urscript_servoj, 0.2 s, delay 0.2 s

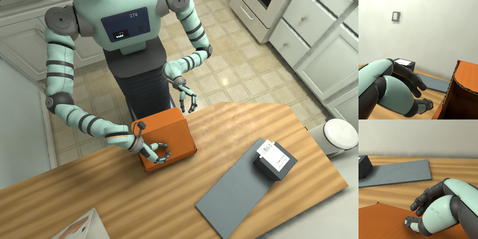R joints 64 37 -44 78 85 -58 79, 627 -33 978, -11 75 -65, 98 -1 -18, 12, tips 15 29 104, 18 53 105, 4 53 105. L joints 24 29 -44 127 -10 -94 152, 494 111 969, 80 -43 -42, -57 -77 -28, 15, tips 13 -25 105, 18 -54 106, 4 -51 105. Torso joints 250. Base. Camera 791 -49 1662, -36 15 -92, 38 93 0
servoj([1.1173, 0.6432, -0.7619, 1.3678, 1.4881, -1.0194, 1.3814]) # right
rq_move(217) # right
set_thumb([0.015, 0.029, 0.104]) # right
set_index([0.018, 0.053, 0.105]) # right
set_middle([0.004, 0.053, 0.105]) # right
servoj([0.4225, 0.5039, -0.7602, 2.2219, -0.1680, -1.6341, 2.6532]) # left
rq_move(208) # left
set_thumb([0.013, -0.025, 0.105]) # left
set_index([0.018, -0.054, 0.106]) # left
set_middle([0.004, -0.051, 0.105]) # left
set_torso([0.250])
set_base([0.000, 0.000, 0.0000])

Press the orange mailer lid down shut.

servoj([1.1047, 0.6469, -0.7663, 1.3877, 1.4598, -1.0112, 1.4111]) # right
rq_move(198) # right
set_thumb([0.010, 0.022, 0.105]) # right
servoj([0.5466, 0.5556, -0.5355, 2.4314, 0.3614, -1.7898, 2.4098]) # left
rq_move(205) # left
set_index([0.018, -0.054, 0.105]) # left
set_middle([0.004, -0.053, 0.105]) # left
